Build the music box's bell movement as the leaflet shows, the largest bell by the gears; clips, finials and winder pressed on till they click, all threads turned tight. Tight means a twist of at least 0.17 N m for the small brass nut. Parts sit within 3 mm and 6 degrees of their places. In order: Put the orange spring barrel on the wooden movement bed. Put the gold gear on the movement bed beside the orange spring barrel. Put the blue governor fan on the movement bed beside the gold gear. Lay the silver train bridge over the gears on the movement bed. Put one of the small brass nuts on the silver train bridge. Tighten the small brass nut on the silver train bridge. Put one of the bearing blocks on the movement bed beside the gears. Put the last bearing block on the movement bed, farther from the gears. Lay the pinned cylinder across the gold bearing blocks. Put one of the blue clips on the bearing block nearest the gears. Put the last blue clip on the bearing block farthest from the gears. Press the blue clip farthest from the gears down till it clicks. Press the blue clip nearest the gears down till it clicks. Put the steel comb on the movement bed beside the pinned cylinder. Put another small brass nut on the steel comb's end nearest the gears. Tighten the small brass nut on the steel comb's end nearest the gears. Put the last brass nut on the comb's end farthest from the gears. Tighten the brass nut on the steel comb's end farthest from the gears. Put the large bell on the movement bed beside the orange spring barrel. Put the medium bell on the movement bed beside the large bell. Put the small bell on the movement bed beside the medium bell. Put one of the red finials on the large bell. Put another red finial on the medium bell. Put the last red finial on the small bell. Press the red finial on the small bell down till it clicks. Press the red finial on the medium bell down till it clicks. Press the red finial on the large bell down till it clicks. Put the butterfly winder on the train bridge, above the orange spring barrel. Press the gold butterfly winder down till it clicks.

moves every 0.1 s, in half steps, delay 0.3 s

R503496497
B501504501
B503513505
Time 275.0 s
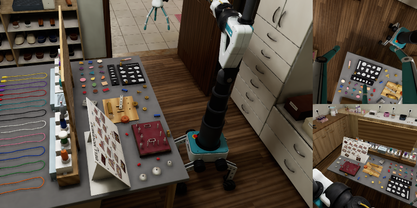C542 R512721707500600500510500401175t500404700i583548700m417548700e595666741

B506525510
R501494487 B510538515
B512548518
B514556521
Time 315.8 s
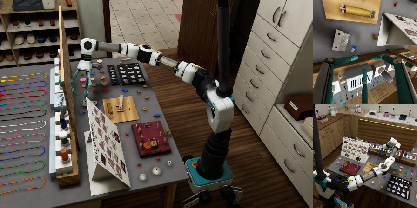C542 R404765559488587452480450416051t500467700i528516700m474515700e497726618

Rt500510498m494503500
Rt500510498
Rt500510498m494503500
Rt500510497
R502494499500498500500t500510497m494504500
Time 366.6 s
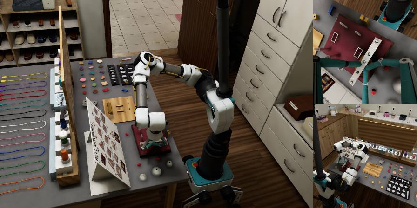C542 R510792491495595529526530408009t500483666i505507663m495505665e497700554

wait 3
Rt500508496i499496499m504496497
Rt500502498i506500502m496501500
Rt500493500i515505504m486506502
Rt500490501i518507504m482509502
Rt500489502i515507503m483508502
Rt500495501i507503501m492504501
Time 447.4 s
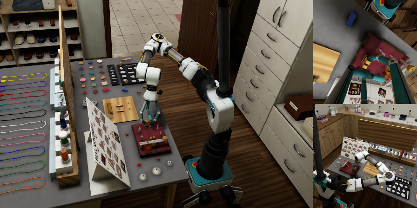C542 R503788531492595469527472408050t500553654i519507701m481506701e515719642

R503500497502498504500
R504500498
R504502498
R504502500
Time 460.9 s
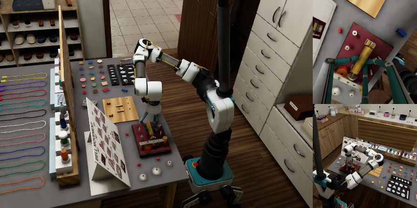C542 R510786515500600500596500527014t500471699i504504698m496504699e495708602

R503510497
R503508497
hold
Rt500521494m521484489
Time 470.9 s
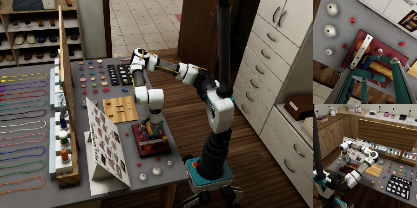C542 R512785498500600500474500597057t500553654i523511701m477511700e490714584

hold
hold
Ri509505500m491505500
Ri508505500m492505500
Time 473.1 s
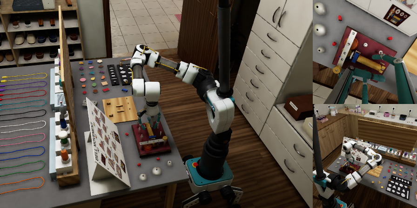C542 R506781512500600500481500598067t500553654i529516699m471517699e492714599

R445490626503520501500
R447494625501520502500
R447498627501520502500e568528599
R447504627502522499500e569528590
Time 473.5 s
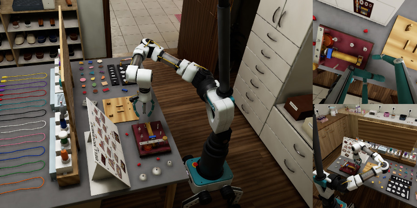C542 R496779534500600500494500600067t500553654i529516699m471517699e500717622

R446508628502522499500e569528581
R447516625503522501500e569532575
R447522625503520501500e564532564
R449526624503520501500e564532559
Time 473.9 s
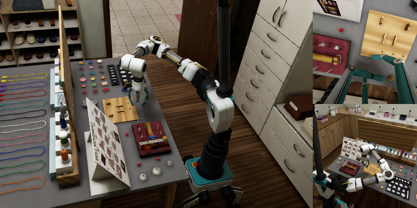C542 R486779556500600500506500600067t500553654i529516699m471517699e512722640

R449530624501520502500
R449532624501522502500
R448532622501520502500
R449532620503520501500
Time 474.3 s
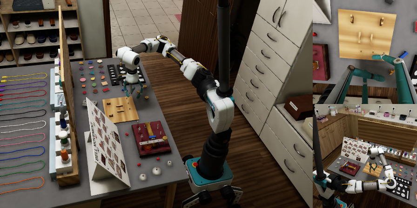C542 R476783578501600500519500598067t500553654i529516699m471517699e523727651

R453530614503518501500
R461522593503516501500
R473516568501512502500
R486508539
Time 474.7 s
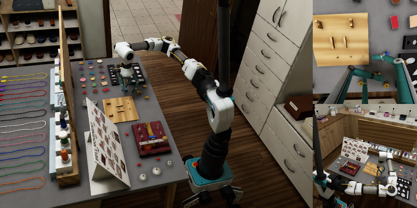C542 R467789600500600500531500595067t500553654i529516699m471517699e532732658

hold
hold
R501496497
hold
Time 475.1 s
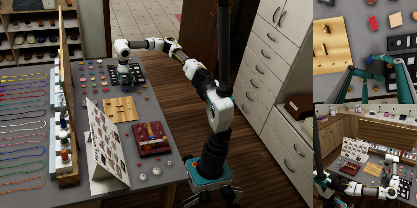C542 R461792613500600500538500593067t500553654i529516699m471517699e536734660

hold
hold
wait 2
R503496497
hold
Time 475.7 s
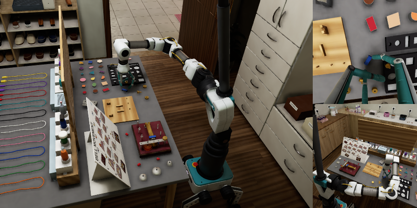C542 R461793614500600500538500592067t500553654i529516699m471517699e536734661

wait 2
R500514500
R500530500
R500540500
R502534499
R502522499500500500500
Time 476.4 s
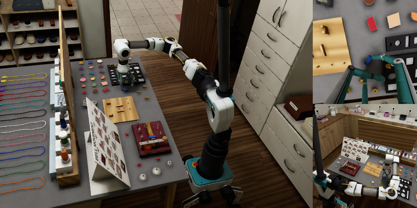C542 R461793614500600500538500592067t500553654i529516699m471517699e536734661

hold
hold
hold
hold
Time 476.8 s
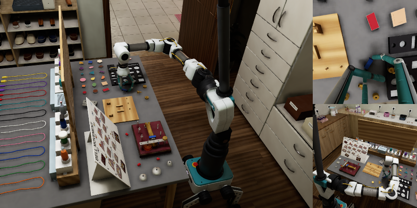C542 R460799614500600500538500592067t500553654i529516699m471517699e536735661

Ri495498502m505497502
Ri491495500m509495500
Ri490495499m509494499
Ri488494498m511493498
Ri487494497m513494497
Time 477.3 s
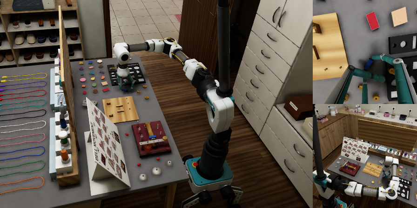C542 R460800614500600500538500592064t500553654i527515701m473516701e536735661

Rm513496497
Ri488498497m512499497
hold
hold
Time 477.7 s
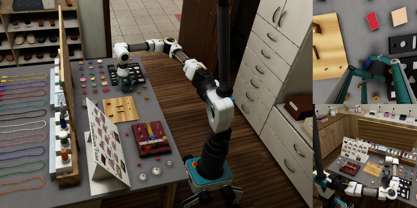C542 R460800614500600500538500592056t500553654i523510700m477510700e536735661

R508482488500498500500
R515468474500494500500
R530462442500488500500e489486494
R546466413500482500500
R556472391500476500500
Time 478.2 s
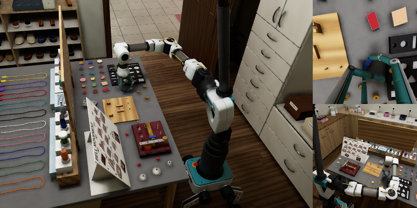C542 R461799613500600500538500593056t500553654i523510700m477510700e536735661

R560474381500474500500
R563476377499474498500
R563476377499474498500
R563476377499474498500e449478461
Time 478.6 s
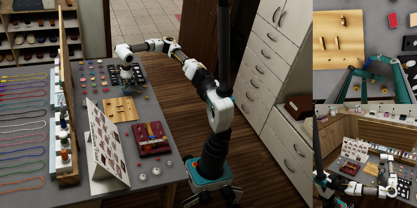C542 R468793599500600500527500596056t500553654i523510700m477510700e534733659

R563474377499474498500e443474453
R562474376500474500500e440470447
R562476376500474500500
R563474377499474498500
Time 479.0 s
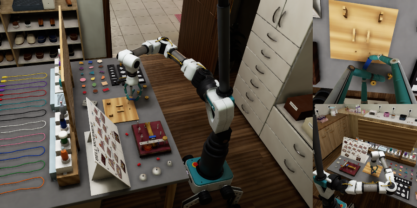C542 R478790578500600500512500599056t500553654i523510700m477510700e525730653

R563476377499474498500
R563476377499474498500e435470415
R563476377498474501500e439468408
R563476382498474501500e444470404
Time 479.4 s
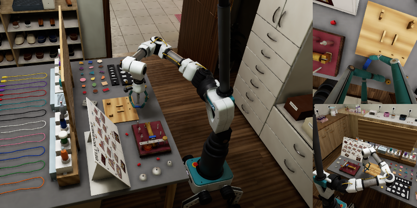C542 R488786559500600501498499600056t500553654i523510700m477510700e514724642

R557480389497476499500e452474407
R545494416499482498500
R529508446499488498500
R515512474
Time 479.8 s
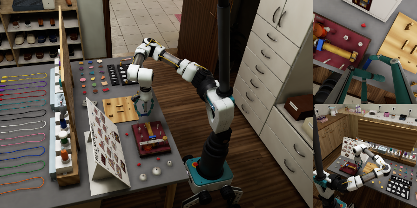C542 R499782535500600501481499598056t500553654i523510700m477510700e502718625

hold
R503500497498500501500
hold
hold
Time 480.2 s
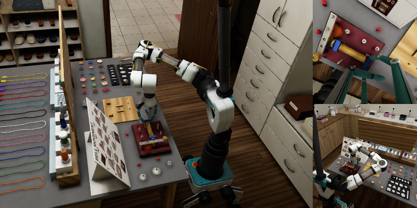C542 R504783526501600501474500596056t500553654i523510700m477510700e497716614

R502498499
hold
hold
R503500501
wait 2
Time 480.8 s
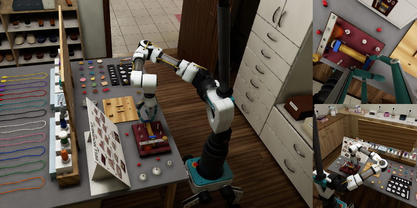C542 R504783526500600500474500597056t500553654i523510700m477510700e497717614

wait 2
R503500497501500502500
R503504497503502503500
R503508497
R503510497
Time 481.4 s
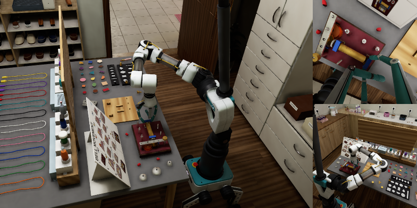C542 R504784527500600500474500597056t500553654i523510700m477510700e497717615

R502512499
R502512499
R502508499
hold
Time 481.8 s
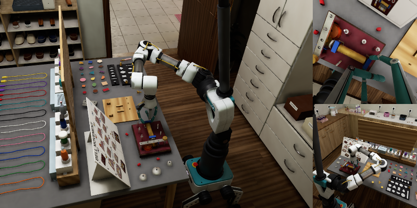C542 R504785526499600501475499597056t500553654i523510700m477510700e496717613

hold
Ri507504500m493504500
Ri508505500m492505500
Ri509505500m491505500
Ri505504500m495504500
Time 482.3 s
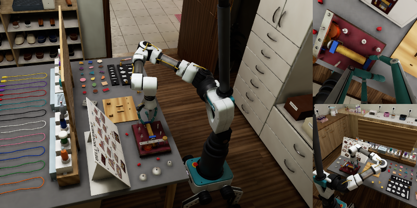C542 R504787526499600501475499597056t500553654i523510700m477510700e496718613

R504498498i500502500m500502500
Rm503501500
Ri498501500
hold
hold
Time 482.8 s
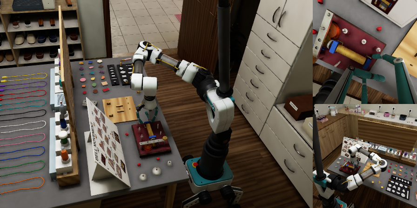C542 R504787526499600501475499597070t500553654i531516700m468517700e496718613

R502490499
R502480499
R502474499
R504476498
R504484498
hold
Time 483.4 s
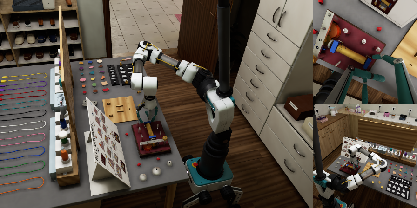C542 R504786526499600501475499597068t500553654i530517700m471517700e496717613

hold
hold
R501490506500498500500t500472527i497498500m503498500
R498486512497496499500t500433545i492496499m508496499
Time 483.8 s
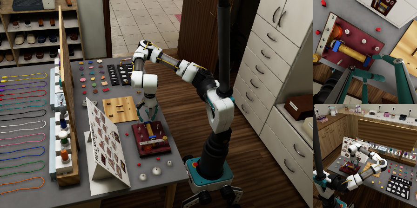C542 R504783526499600501475499597068t500553654i530517700m471517700e496716613

R497494514i489494500m511494500
R499506509i489494500m511494500
Ri490494500m510494500
R502504499t500503499i495498498m504498498
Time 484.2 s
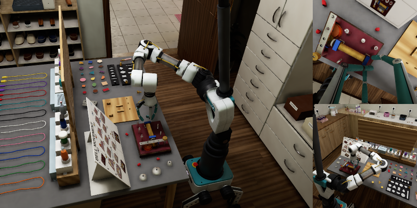C542 R504782527499600501474499596044t500524682i527515700m474515700e497716614

Rt500514495i485491493m515491493
Rt500499500i499500500m501500500
Rt500504498i490494497m511494497
Rt500492504i505503504m495503504
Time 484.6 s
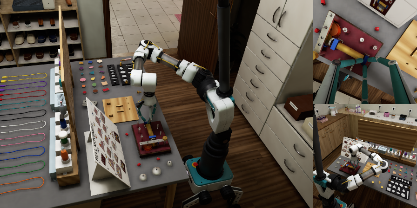C542 R503783528500600500473500596017t500487699i514508699m486508699e498717616

Rt500500502i500500502m500500502
Ri501501503m499501503
Rt500504500i497498501m503498501
Rt500505500i496498500m504498500
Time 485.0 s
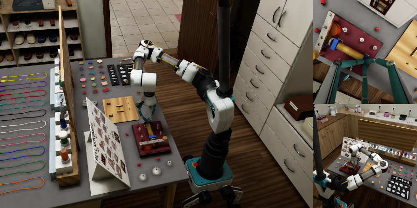C542 R503783529500600500473500596006t500490698i508505698m492505698e498717616

Rt500505500i495497500m505497500
Rt500505500i495497500m504497500
Rt500509496i488493495m512493495
Rt500506498i493496497m507495497
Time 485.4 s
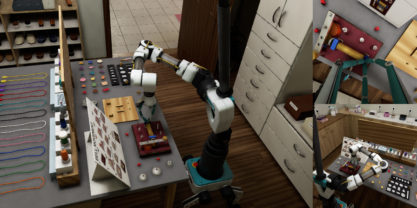C542 R503783529500600500473500596002t500493699i507504700m494504700e498717616

Ri493496497m508495497
Ri493496497
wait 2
R502502499
R502508499
R502512499
R502516499m507496497
R502518499t500511496i486492494m514492494
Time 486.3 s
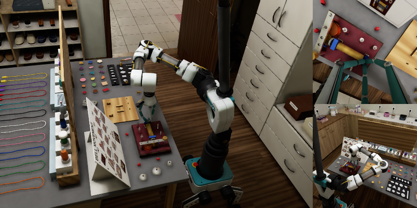C542 R503783529500600500473500596000t500495700i505503700m495503700e498717616

R502520499t500524489i470483484m530483484
R502520499t500536481i456474471m544474471
Ri456474470m544474470
Rt500535481i456474471m544474471
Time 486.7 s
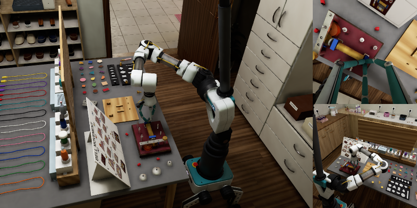C542 R503784529499600500473500596000t500496699i505503699m496503699e498718617

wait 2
R504492490
R508486473
R517482438t500534482
R530480402
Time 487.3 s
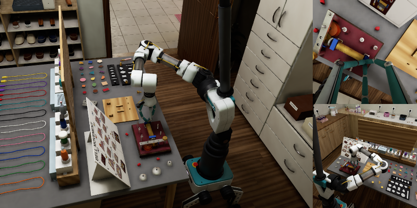C542 R503784529500600500473500596000t500497698i504503698m497503698e497718616

R536484380500502500500e470474383
R537490378
R529500405t500527487i464479478m535478478
R521510437t500519492i474484486m526484486
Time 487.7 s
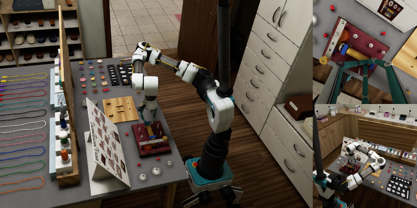C542 R506782517500600500473500596000t500498698i504503699m497504699e494716607

R511512469t500510496i484490493m516490493
Rt500502499i494497498m506496498
R503500497t500501499i495498498m504497498
Ri495498498
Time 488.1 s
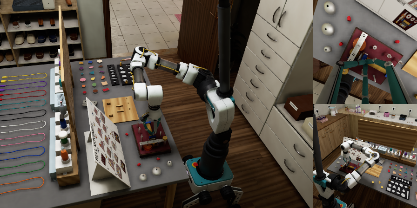C542 R510782502500600501474499597000t500498698i504504699m497504699e491713588

hold
Rt500503499
R504502498
R504508498
R503512497
R501514497
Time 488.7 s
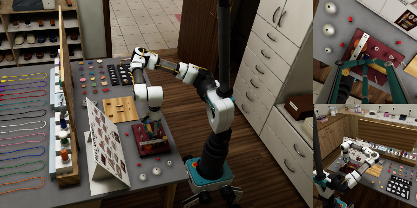C542 R511783501500600500474500597000t500495698i505504700m495504699e490713587

R501518497
R501520497
R501520497t500509497i488493496m513493496
Rt500522490i471484485m529483485
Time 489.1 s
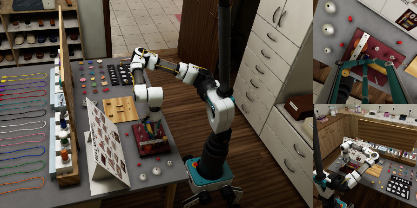C542 R511784501500600500474500597000t500495698i505504699m495504699e490714587

Rt500534482i457475473m543475473
R501518497t500534482i456475472m544475472
hold
hold
